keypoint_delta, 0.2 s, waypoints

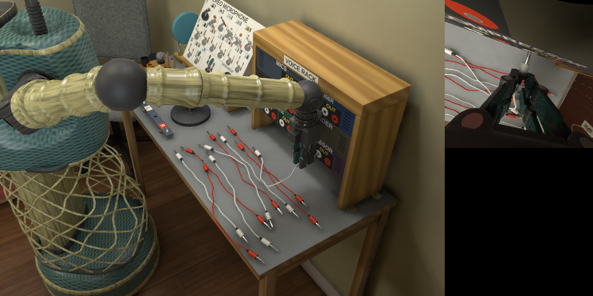R 220 880 985, 7 100 5, 54 1 -84, 14. Camera 1827, -2 65 76, 100 3 0

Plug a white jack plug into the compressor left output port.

R493503495536496504521495528
